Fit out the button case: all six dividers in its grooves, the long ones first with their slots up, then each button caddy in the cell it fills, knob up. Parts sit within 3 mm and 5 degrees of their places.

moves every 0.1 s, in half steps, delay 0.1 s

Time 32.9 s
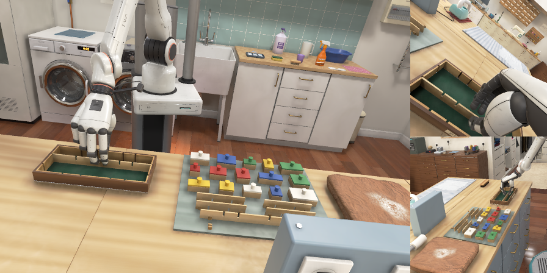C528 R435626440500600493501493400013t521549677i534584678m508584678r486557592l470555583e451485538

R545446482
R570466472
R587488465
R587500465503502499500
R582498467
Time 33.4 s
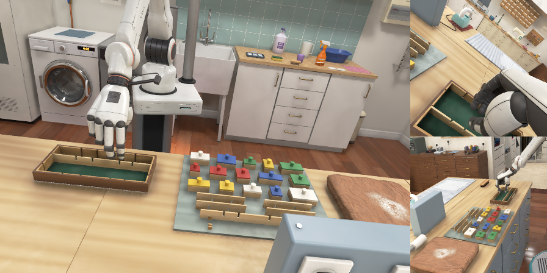C528 R453620433500600494500494400013t521549677i534584678m508584678r486557594l470556584e458484541

R564498476
R539496486
R524498492
R520498492
R520498492498498499500
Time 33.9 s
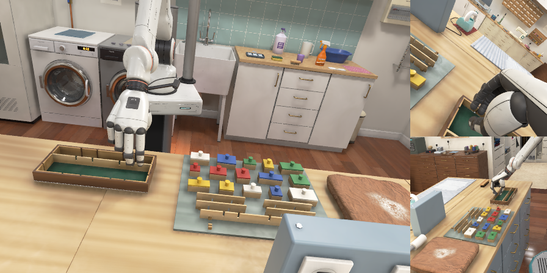C528 R465620428500600495500495400013t521549677i534584678m508584678r486557594l470556584e460485537

R517498493
R514498496501500498500
hold
R502498501
hold
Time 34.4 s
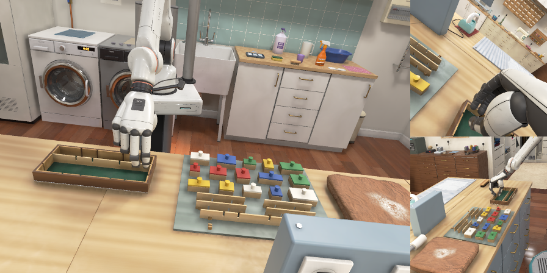C528 R468620427501600495500495400013t521549677i534584678m508584678r486557594l470556584e461485537

hold
R502498494498502493500
R507496487498504489500
R508496484498502487500
R514496479500502487500
R518496474503500491500
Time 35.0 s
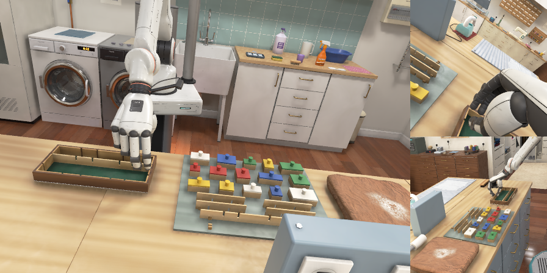C528 R472620423511599494497494400013t521549677i534584678m508584678r486557594l470556584e461486534

R521494471503500492500
R526494469503500492500
R534492463
R542492460501500498500
R544490460501500498500
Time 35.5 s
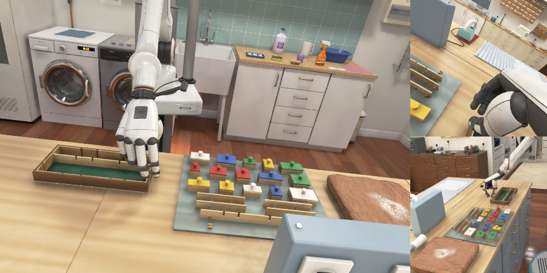C528 R480620414515599496498496400013t521549677i534584678m508584678r486557594l470556584e462489526

R541492468503500497500
R539492474505500498500
R538492475
R538494477503502499500
R539494480503500499500
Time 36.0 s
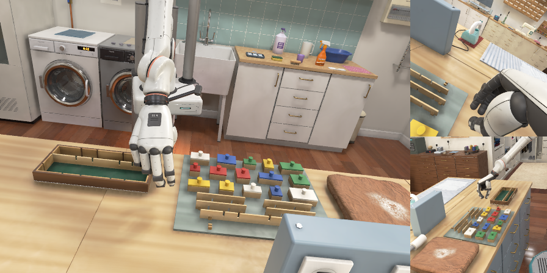C528 R492619406516599500498501400013t521549677i534584678m508584678r486557594l470556584e466492520

R541494481503500503500
R545496482504500508500
R545496482504500508500
R545496482502500507500
R550496484497498509500
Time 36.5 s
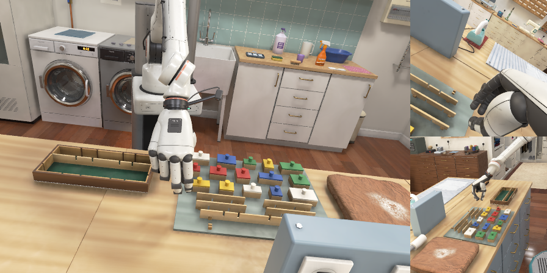C528 R502618401511599504498504400013t521549677i534584678m508584678r486557594l470556584e472496516

R560498487493498514500
R563498489493500514500
R574496488494500511500
R588496487
R598498488
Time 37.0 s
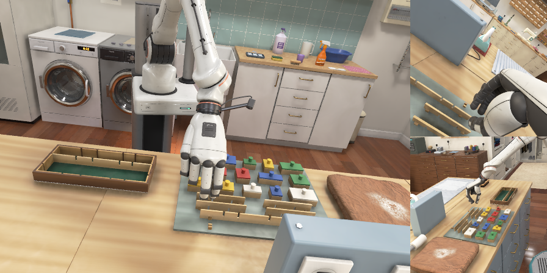C528 R524618397501600499498499400013t521549677i534584678m508584678r486557594l470556584e482500512

R600498487498500499500
R600498489
R595500489
R580508490
R560522492
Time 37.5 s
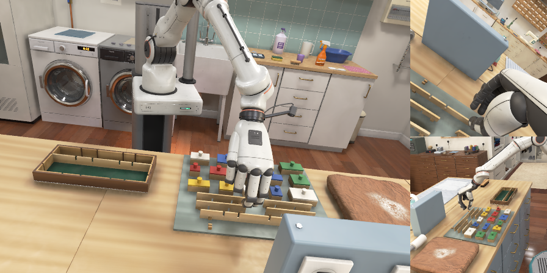C528 R548619394500600499498499400013t521549677i534584678m508584678r486557594l470556584e495510507

R536532496
R511536500
R497526501
hold
hold
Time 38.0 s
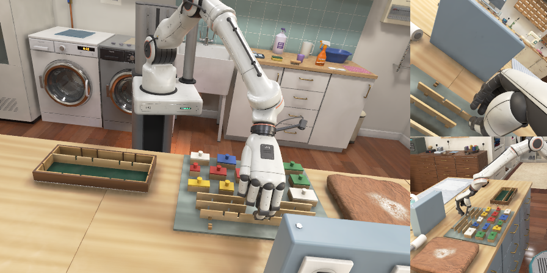C528 R553627393501600499498499400013t521549677i534584678m508584678r486557594l470556584e498515505

hold
hold
R497504501
R497512501
R497520501
R497522501
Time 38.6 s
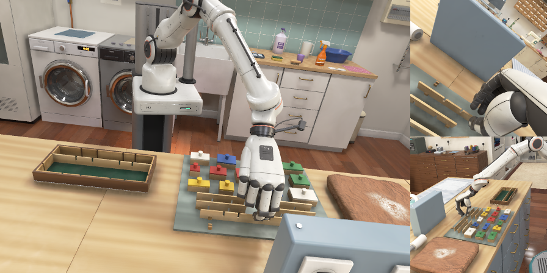C528 R553629393501600499498499400013t521549677i534584678m508584678r486557594l470556584e499516504

R497520501
R499514502
R499504502
hold
hold
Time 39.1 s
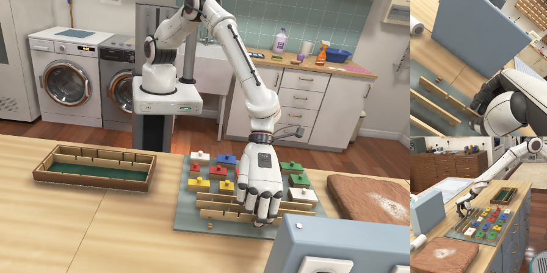C528 R553633393501600499498499400013t521549677i534584678m508584678r486557594l470556584e500517503

R497498501t500505500i500496500m501494499
hold
Rt500505500i500495500m500495500
Rt500505500i500495500m500495500
Rt500505500i500495500m500495500
Rt500500499i500495500m500500499
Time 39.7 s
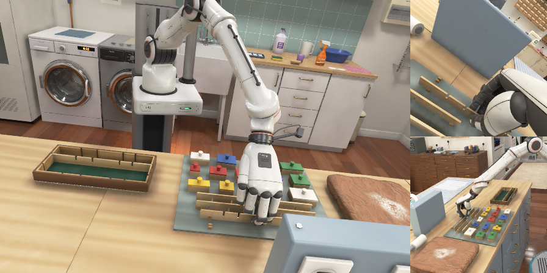C528 R553633393501600499498499400002t522555677i534578678m509577678r486557594l470556584e499517503

Rt500509497i499497499m499497498r500500499l500500499
Rt501517494i498494497m499493496r500500496l500500497
Rt502525491i497491495m499490495l501501496
Rt503523491r500500496l501501496
R497488501i498490496m499489495r500500496l501501496
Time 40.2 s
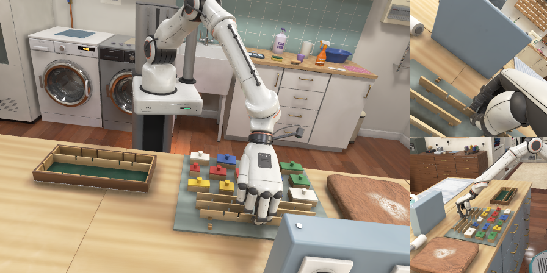C528 R553633393501600499498499400000t521557676i533577678m509577677r486557589l470556580e500517503

R497470501t503521492r500500496
R490446503r500501496l500501497
R478430507t502521492r500501496l500501497
R455434514
R424456524500502500500i497489496r499501496l500501497
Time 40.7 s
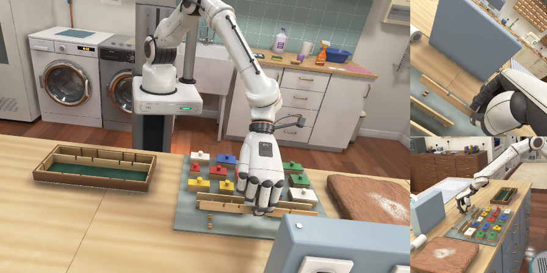C528 R550621394501600498498498400000t522557676i534577678m509576677r486558584l470558576e495509508

R410480525502512501500
R424494522502526501500
R443500518502534501500r500502498l500501499
R452500515502538501500
R457498512501538503500
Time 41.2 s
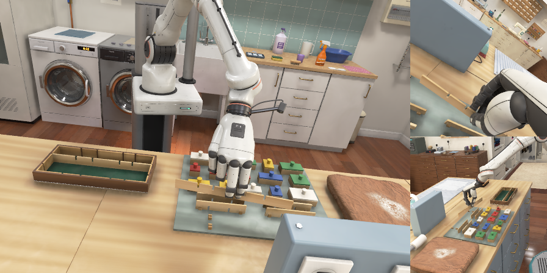C528 R530617400502600498475499403000t521557676i533577678m509576677r486560580l469559573e489502513

R457498512501538503500
R459500513501538503500
R457500512501538503500
R459500513501538503500
R457498512501538503500
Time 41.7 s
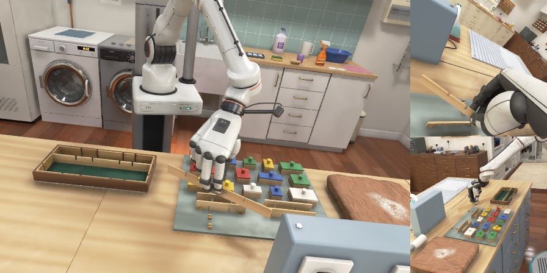C528 R519617402501600498445499416000t521557676i533577678m509576677r486560580l469560573e489503513

R457498512501538503500
R457500512501538503500
R459502513501538503500
R459500513501536503500
R457498512502536501500
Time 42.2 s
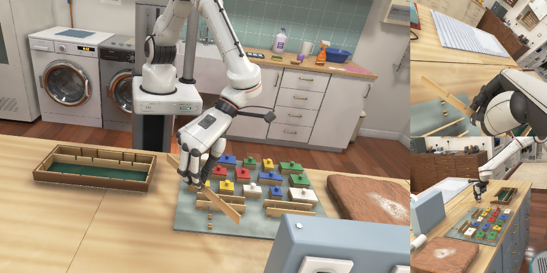C528 R507617406499600498418499443000t521557676i533577678m509576677r486560580l469560573e489504510

R455500512502538501500
R456500510502538501500
R457500512502538501500
R457498512501538503500
R457500512501538503500
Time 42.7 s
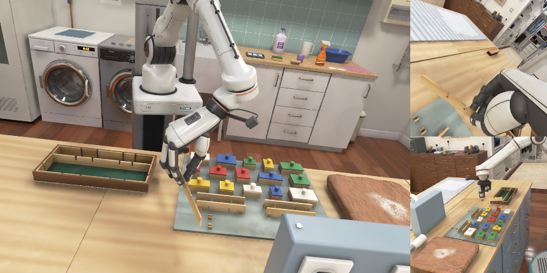C528 R497617408499600499404499473000t521557676i533577678m509576677r486560580l469560573e488507506

R460500511502536501500
R457500512502536501500
R457500514502538501500
R457500512502538501500
R457500512502538501500
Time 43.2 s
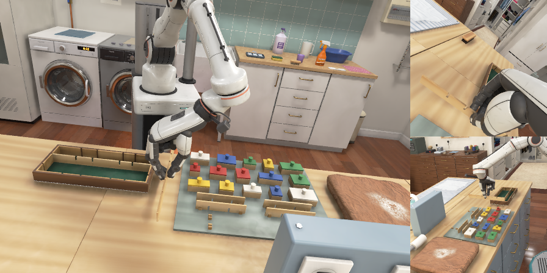C528 R485617412499600500400499508000t521557676i533577678m509576677r486560580l469560573e485511501

R457500512502536501500
R457500512502536501500
R457498512502538501500
R457500512501536498500
R455498512501536498500
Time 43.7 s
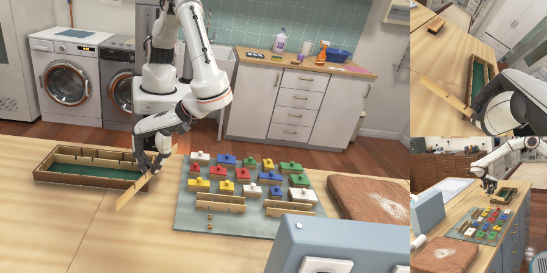C528 R473618415500600501411499546000t521557676i533577678m509576677r486560580l469560573e480515496

R457498514502536501500
R459500515502536501500
R457500514502536501500
R457498512500538500500
R457500512501538498500
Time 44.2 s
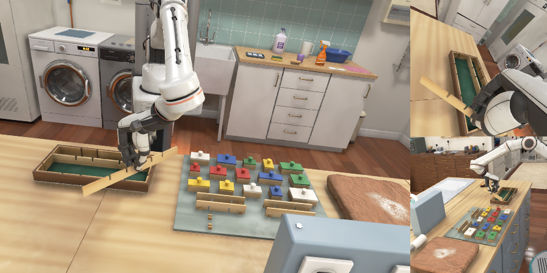C528 R462617418500600502433499574000t521557676i533577678m509576677r486560580l469560573e472518492

R457500512501536498500
R457498514500536500500
R457498514500536500500
R459498515503536499500
R459500513503536499500
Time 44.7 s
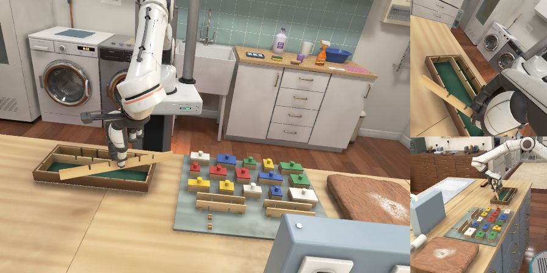C528 R451617421502600502459499591000t521557676i533577678m509576677r486560580l469560573e463521489

R457500512500538500500
R457498514500538500500
R456500516500534500500
R450504516501532498500
R454512516501524498500
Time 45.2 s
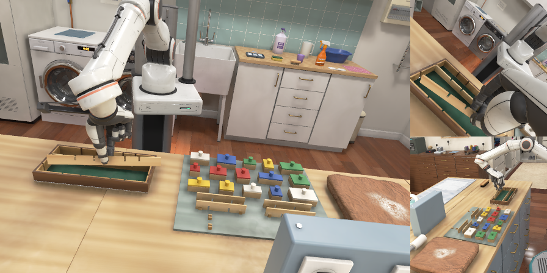C528 R439618424503600502493499600000t521557676i533577678m509576677r486560580l469560573e453523488

R466518511500512500500
R482516509
R494506504
hold
hold
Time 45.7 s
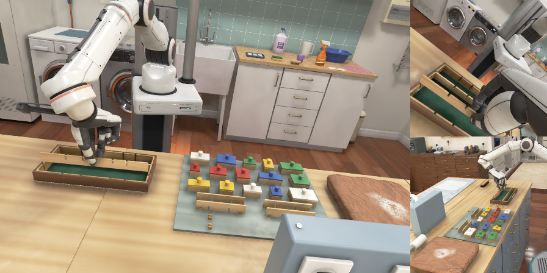C528 R433621425503600502501498600000t521557676i533577678m509576677r486560580l469560573e450524488

Rt501520493m500490496r499501499
hold
R503498503
hold
hold
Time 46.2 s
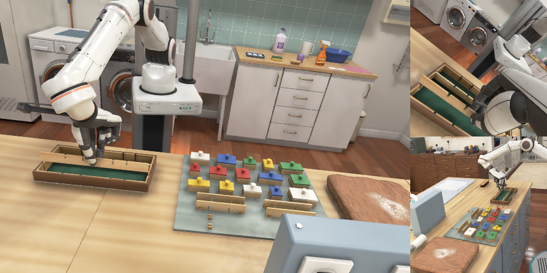C528 R433621426503600502501498600000t521556676i533576678m510576678r485561579l469560572e450524488

hold
R501500503
R501504503499500497500
R501508504499498496500
R499510504499498496500
R499508502
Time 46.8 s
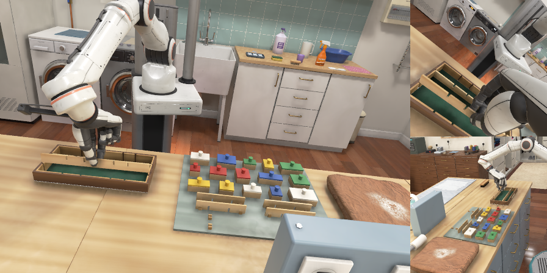C528 R433623426505600502500498600000t521556676i533576678m510576678r485561579l469560572e450524488

R501506504500502500500
R501502509500504500500
R500502506
R498504499500498500500
R499506497499498502500
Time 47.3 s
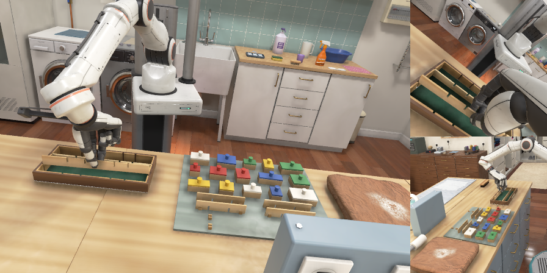C528 R433625426505600501502498600000t521556676i533576678m510576678r485561579l469560572e449525487

R499506502
R500502506499498502500
R499500508499496502500
R501500504503496503500
R501502498509500503500
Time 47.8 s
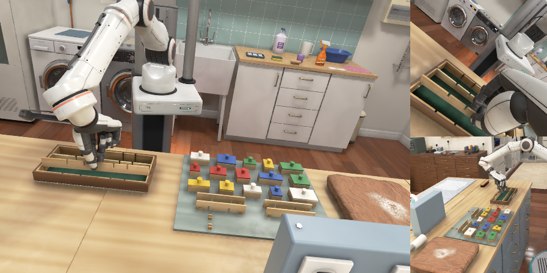C528 R433626427503600502499498600000t521556676i533576678m510576678r485561579l469560572e450525487

R502506494510504501500
R501510498
R499508502
R499508502
R501508503
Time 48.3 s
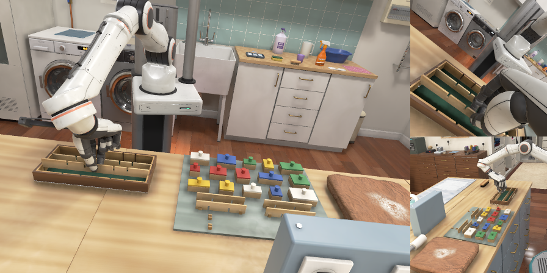C528 R433628426503600507501493600000t521556676i533576678m510576678r485561579l469560572e450530484

R501508503
R501506503
R499508502t502521493m498490495
R499508502
R499508502
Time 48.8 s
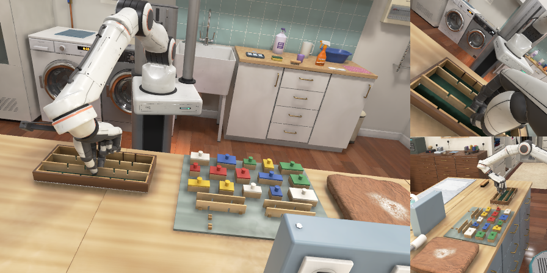C528 R433631426503600507501493600000t521557677i533576678m509576678r485561579l469560572e450531484

R499506502
R501508503
R501506503
hold
hold
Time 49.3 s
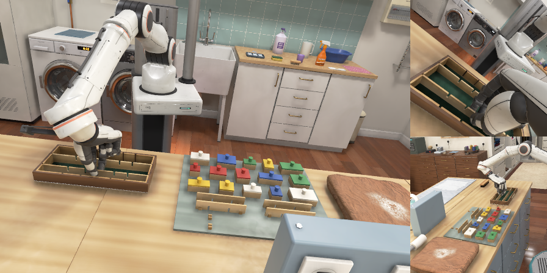C528 R433633426503600507501493600000t521556677i534577678m509576678r485561579l469560572e450532483

Rt502516494i499492497m500492496
Rt501505498i500497499m500497499
Rt500499500i500501500m500501500
Rt500499500i499502500
Rt500499500i499502500m500502500
Rt500498500i500502500m500502500
Rt500494500i500505500m500506500r500499502l500499502
Rl500500504
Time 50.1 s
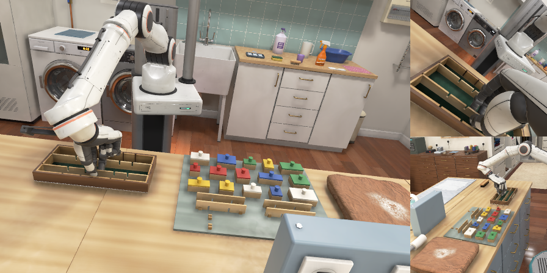C528 R433633426503600507501493600009t521551677i533582678m509582678r485560580l468559573e450532483

Rt500497500i500503500r500497509l501498505
Rt500498500r500498506l502497508
R500494500
R500474500r500500503l500500504
R502454501500496500500t500497500l500500503
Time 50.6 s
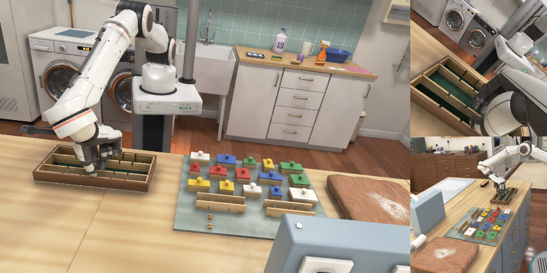C528 R433630426503600507501493600013t521549676i533583678m509584678r485558589l469557582e450531484

R513444500500484500500t500499500r500500503
R525448496500472500500r500500503
R534466493499464502500t500501500r500500503l501499501
R541484493499462502500r500500503
R543492492500462500500
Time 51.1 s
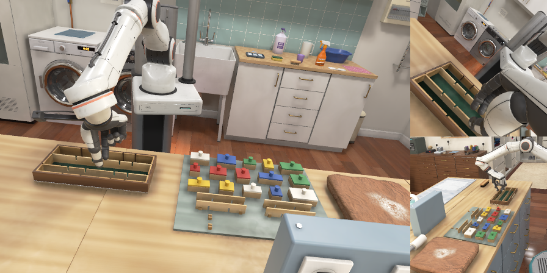C528 R441621424501600506472494596013t521549676i533583678m509584678r486557593l469555585e457524487

R541494491500462500500
R541496491499462502500
R541498491499462502500
R541498491500462500500
R541498491498462499500
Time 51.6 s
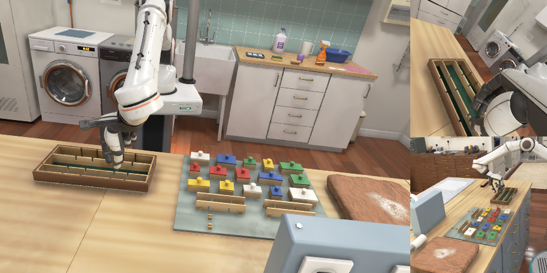C528 R451620422499600506442494581013t521549676i533583678m509584678r486557594l469555585e467520490

R541498491498462499500
R541498491498462499500
R539498491498464499500
R539498493498464499500
R541496493498462499500
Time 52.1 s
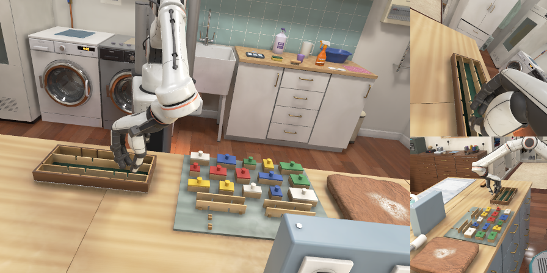C528 R464620418497600504415496552013t521549676i533583678m509584678r486557594l469555585e475515494

R541498491498462499500
R539498491498462499500
R539498491498462499500
R541496493498462499500
R539496493498462499500
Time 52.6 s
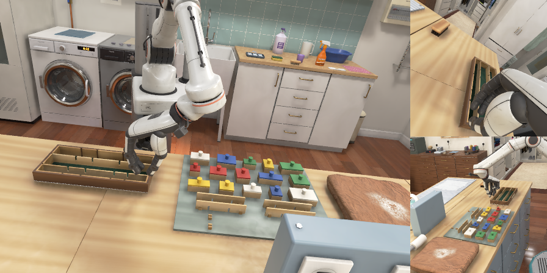C528 R475620416496600502402496518013t521549676i533583678m509584678r486557594l469555585e481511500

R539498493498462499500
R539498491498464499500
R539498493498464499500
R539498493499462497500
R539498493499462497500
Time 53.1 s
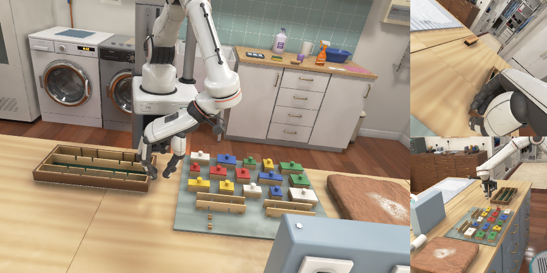C528 R485620413496600501401496485013t521549676i533583678m509584678r486557594l469555585e485506506

R539498491499462497500
R539496491499462497500
R539498493499462497500
R537498492499464497500
R537498492499464497500
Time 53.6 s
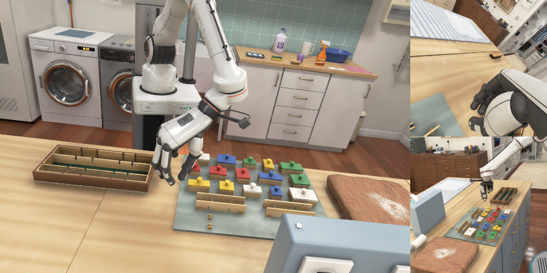C528 R497620410497600500415498448013t521549676i533583678m509584678r486557594l469555585e486503511

R539496491499462497500
R539496493499462497500
R537498492499462497500
R537498492499462497500
R538496490499462497500
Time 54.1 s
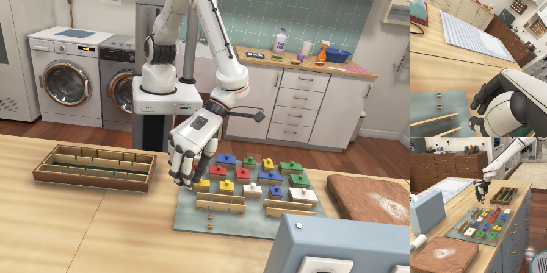C528 R509620407498600499440498420013t521549676i533583678m509584678r486557594l469555585e486500514

R538496490499462497500
R537498492499464497500
R537498492499464497500
R538498490499462497500
R538500490499462496500
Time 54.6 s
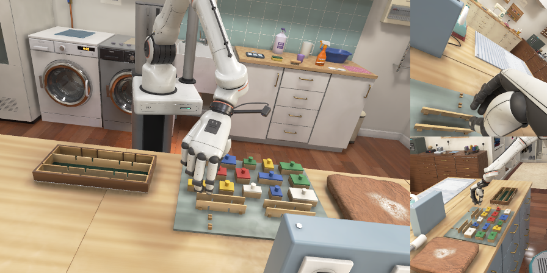C528 R519620405499600499468498405013t521549676i533583678m509584678r486557594l469555585e485499515

R538506488499462496500
R536512489499464497500
R522526493501472498500
R507534498501484496500
R497524501499494496500
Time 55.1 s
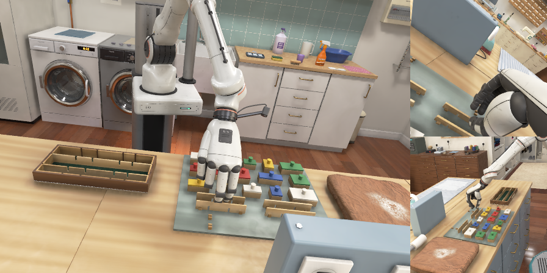C528 R527626403500600500497500400013t521549676i533583678m509584678r486557594l469555585e486502512

R495508502499498497500
hold
hold
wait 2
R496498501
hold
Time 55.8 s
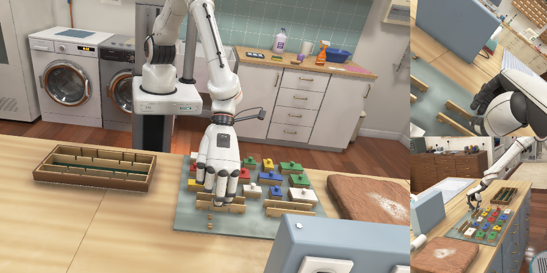C528 R527627403501600499498499400013t521549676i533583678m509584678r486557594l469555585e485502511

hold
R497498501
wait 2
R498504499
R498512499
R499518502
R499518502
